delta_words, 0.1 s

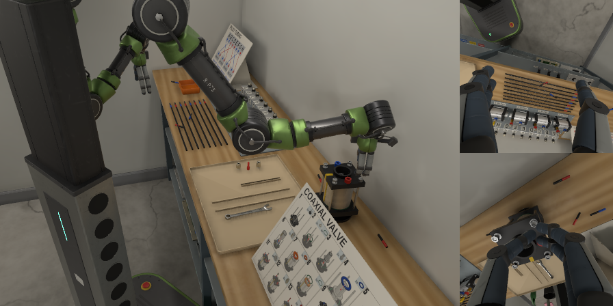R 415 712 986, 3 100 0, -13 0 -99, 0, tips 0 -9 146, 12 8 147, -12 7 145. L -360 644 1492, 0 100 0, -44 0 90, 126, tips 0 75 145, 12 -74 147, -12 -74 147. Base. Camera 1780, 0 55 83, 100 -1 0

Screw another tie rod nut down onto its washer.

R left 9 up 5 near 5 tipnear 1 ccw 27 tipright 6 open 1t500500500i500500500m500500500 L right 0 B500500500
